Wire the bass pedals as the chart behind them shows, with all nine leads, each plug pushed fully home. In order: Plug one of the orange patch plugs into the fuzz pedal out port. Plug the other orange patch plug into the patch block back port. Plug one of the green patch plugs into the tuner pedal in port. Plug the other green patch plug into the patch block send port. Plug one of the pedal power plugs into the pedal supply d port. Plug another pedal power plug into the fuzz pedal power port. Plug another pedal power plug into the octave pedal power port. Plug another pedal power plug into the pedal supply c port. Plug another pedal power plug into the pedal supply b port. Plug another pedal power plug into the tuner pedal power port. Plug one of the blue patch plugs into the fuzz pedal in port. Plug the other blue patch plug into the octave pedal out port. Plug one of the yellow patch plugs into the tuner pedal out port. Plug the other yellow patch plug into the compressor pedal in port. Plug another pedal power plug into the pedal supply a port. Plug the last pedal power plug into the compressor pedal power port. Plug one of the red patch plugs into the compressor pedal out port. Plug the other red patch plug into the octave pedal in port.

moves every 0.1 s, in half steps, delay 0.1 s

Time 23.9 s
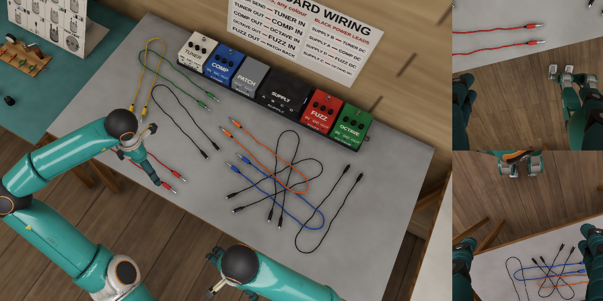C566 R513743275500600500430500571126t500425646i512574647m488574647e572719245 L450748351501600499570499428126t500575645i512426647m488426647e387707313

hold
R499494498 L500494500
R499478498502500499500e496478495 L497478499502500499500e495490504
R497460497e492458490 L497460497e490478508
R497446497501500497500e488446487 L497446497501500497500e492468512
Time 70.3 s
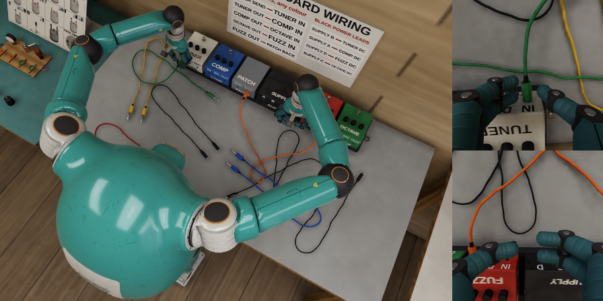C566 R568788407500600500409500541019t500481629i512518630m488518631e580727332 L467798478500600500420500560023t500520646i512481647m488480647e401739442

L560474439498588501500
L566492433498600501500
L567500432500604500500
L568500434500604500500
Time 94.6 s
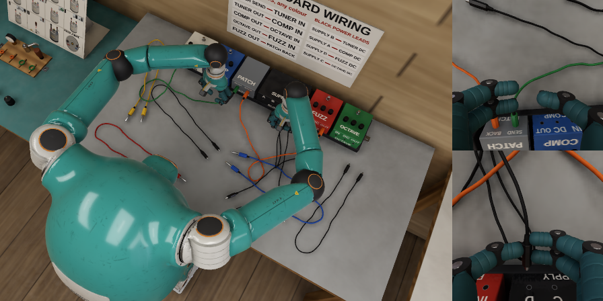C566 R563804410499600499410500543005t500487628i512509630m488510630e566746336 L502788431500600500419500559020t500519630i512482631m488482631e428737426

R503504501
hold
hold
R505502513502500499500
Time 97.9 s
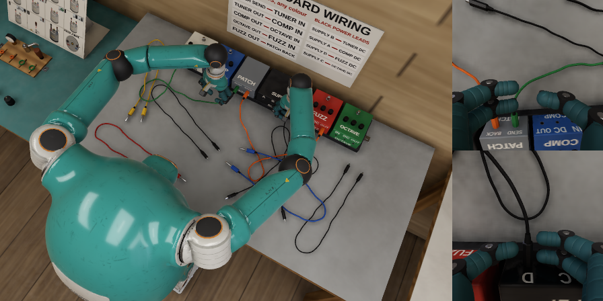C566 R569806422501600503409500542019t500481629i512518631m488517630e559746346 L502788431500600500419500559020t500519630i512482631m488482631e428738426

hold
R500496500
R499480498
R498462492500506500500
R495456464500532500500e534482462
R493462430500560500500
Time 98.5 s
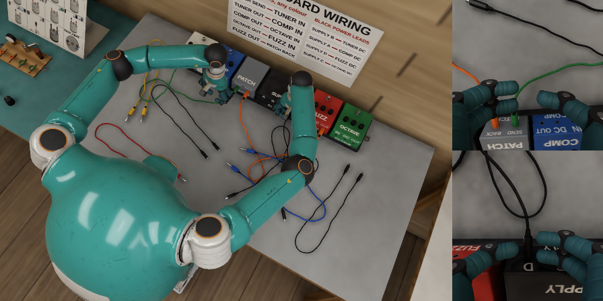C566 R568801420501600503411500546019t500481629i512518631m488517630e560744345 L502788431500600500419500559020t500519630i512482631m488482631e428738426

R493478405498582501500
R491494395499594503500
R491500390499600503500
R491502390499600503500
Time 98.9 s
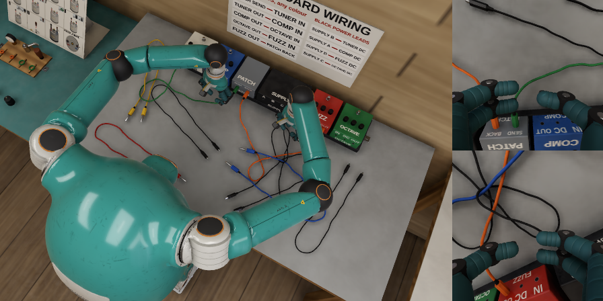C566 R567796400503600502454500589019t500481629i512518631m488517630e571744327 L502788431500600500419500559020t500519630i512482631m488482631e428737426

R491502390499600503500e530500403
R491502390499600503500
R491500390499600503500
R491500390499600503500
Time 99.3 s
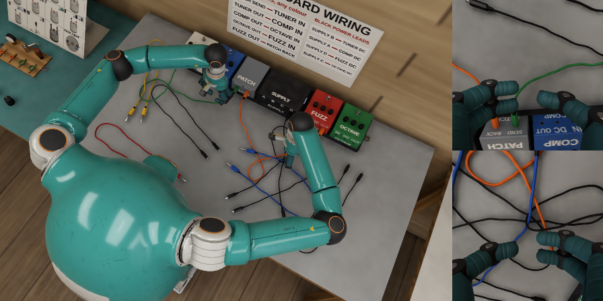C566 R565797377502600500526499597019t500481629i512518631m488517630e577745306 L502788431500600500419500559020t500519630i512482631m488482631e428737426

R494500391499598503500
R492502392499598503500
R491500390501600502500
R491500390501600502500
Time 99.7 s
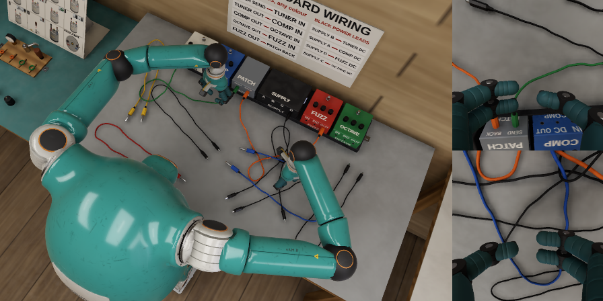C566 R563797353501600500584500554019t500481629i512518631m488517630e579739283 L502788431500600500419500559020t500519630i512482631m488482631e428737426

R492500397501596502500e475386404
R492500404501588502500
R493498423500570500500
R496498447500550500500
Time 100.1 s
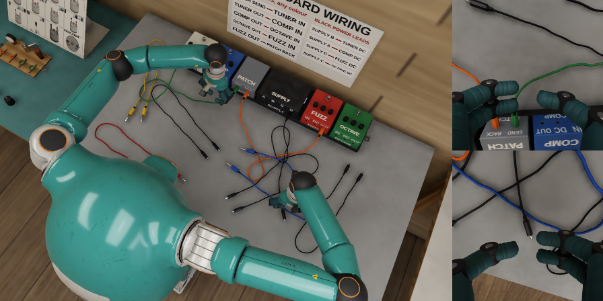C566 R561797331500600500599500489019t500481629i512518631m488517630e574716263 L502788431500600500419500559020t500519630i512482631m488482631e428737426

R499500473500526500500
hold
hold
hold
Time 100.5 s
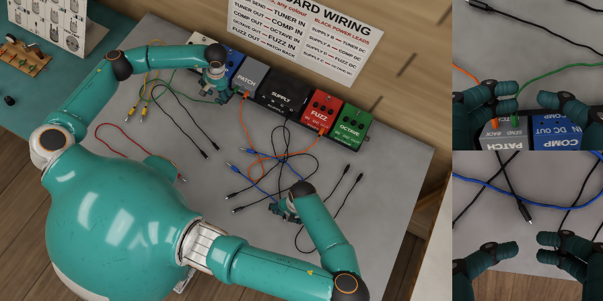C566 R560797326500600500596500473019t500481629i512518631m488517630e568701262 L502788431500600500419500559020t500519630i512482631m488482631e428737426

R503508501500480500500
R505520502498458501500
R508540502498442501500
R510556501498438501500
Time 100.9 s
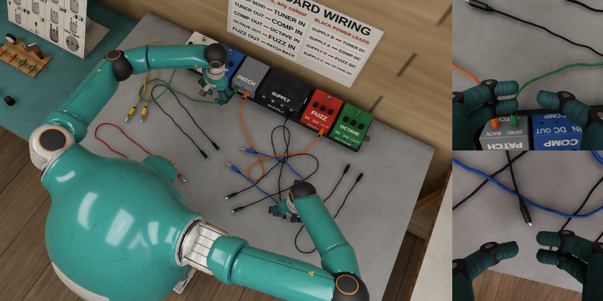C566 R561800327500600500600500493019t500481629i512518631m488517630e570704262 L502788431500600500419500559020t500519630i512482631m488482631e428737426

R506568499500458500500
R503568501500484500500
R498552505
R499534510
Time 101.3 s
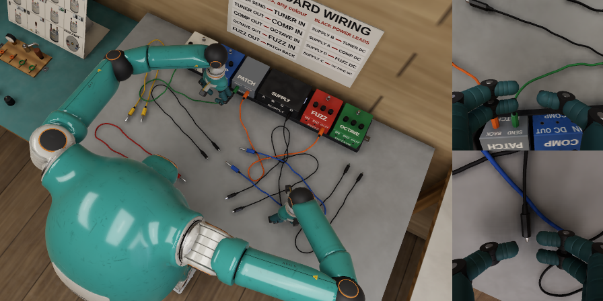C566 R562813327499600499598501518019t500481629i512518631m488517630e573720261 L502788431500600500419500559020t500519630i512482631m488482631e428737426

R496516518
R495506524
R494502526
R495504524
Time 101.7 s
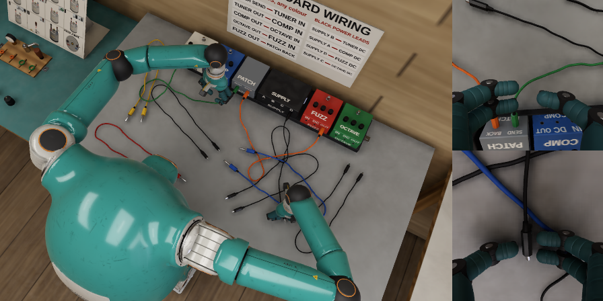C566 R562817331500600500598500518019t500481629i512518630m488517630e575730262 L502788431500600500419500559020t500519630i512482631m488482631e428737426

R497502515
R498502505
hold
hold
Rt500506501i500496501m500496501
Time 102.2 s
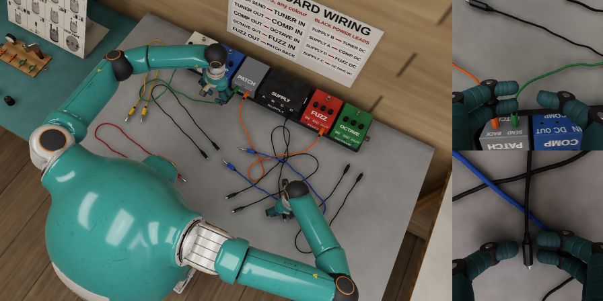C566 R561817334500600500598500518019t500481629i512517630m488517630e575734264 L502788431500600500419500559020t500519630i512482631m488482631e428737426

hold
Ri500495500m500495500
Rt500504500i500495500m500495500
Ri500495500m500495500
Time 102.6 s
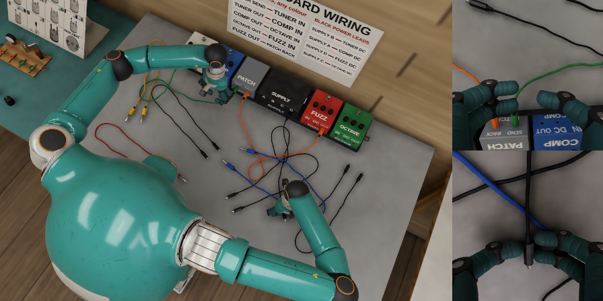C566 R561816334500600500598500518010t500487630i512515631m488513631e575734264 L502788431500600500419500559020t500519630i512482631m488482631e428737426

Rt500498500i500495500m500500499
Ri500494500m500501500
Rt500501499i500498499m500497499
Rt500505497i500497498m500494498
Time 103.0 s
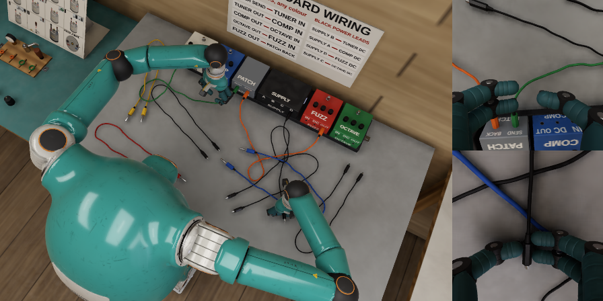C566 R561816334500600500598500518009t500486630i512511631m488512631e575734264 L502788431500600500419500559020t500519630i512482631m488482631e428737426

Rt500508496i500495497m500492497
R498494497t500508496i500494497
R499476498m500494497
R500450500
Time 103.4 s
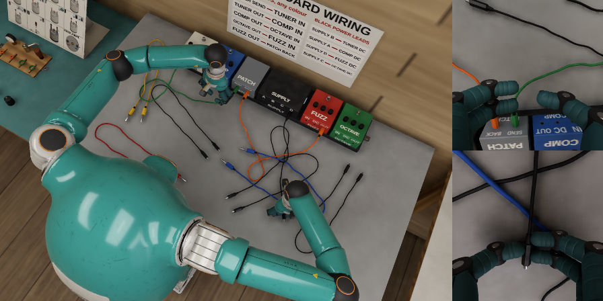C566 R561816333500600500598500518005t500488629i512511630m488510631e575733264 L502788431500600500419500559020t500519630i512482631m488482631e428738426

R499424503500496500500
R500422516499474503500t500507496
R501442538497440506500
R501466555496416509500
